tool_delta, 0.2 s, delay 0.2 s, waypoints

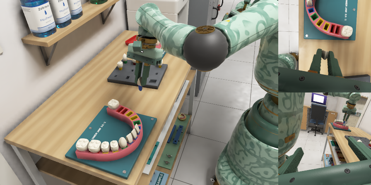R 413 453 1028, -49 10 -87, -82 -41 41, 110. L -25 459 658, -20 94 -27, -83 -2 56, 16. Camera 589, -4 61 79, 100 7 0

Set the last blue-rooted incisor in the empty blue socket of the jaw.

R500500500500500500500 L558467520512500466484
